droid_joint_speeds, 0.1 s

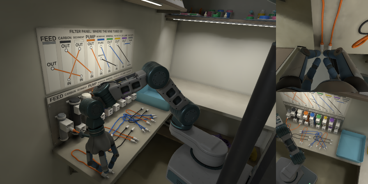R joints 2 -67 37 84 -29 67 -152, 315 392 913, -24 -8 -97, -43 -88 18, 18, tips 0 -19 158, 18 0 158, 0 19 158, -19 0 158. Torso joints 579. Base. Camera -102 664 1472, 64 -65 -40, -68 -72 8

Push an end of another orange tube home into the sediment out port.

[-0.51, 0.96, 0.46, -0.23, -0.96, 0.10, 0.41, 0.86, 0.000, 0.000, 0.000, 0.000, 0.000, 0.000, 0.000, 0.000, 0.000, 0.000, 0.000, 0.000, 0.000, 0.000, 0.000, 0.00]
